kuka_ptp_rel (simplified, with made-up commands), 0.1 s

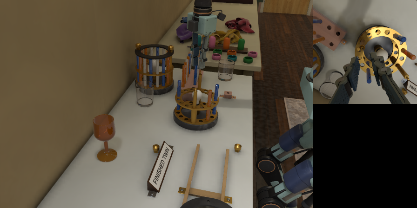R joints -3 21 1 102 0 58 -48, 502 31 222, 0 0 -100, -78 63 0, 26. Torso joints 321. Base. Camera 371 1114 669, 23 -83 -51, -96 -27 0

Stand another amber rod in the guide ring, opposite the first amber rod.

PTP_REL {A1 2.74, A2 2.80, A3 -0.30, A4 -3.47, A5 0.50, A6 1.12, A7 -3.96}
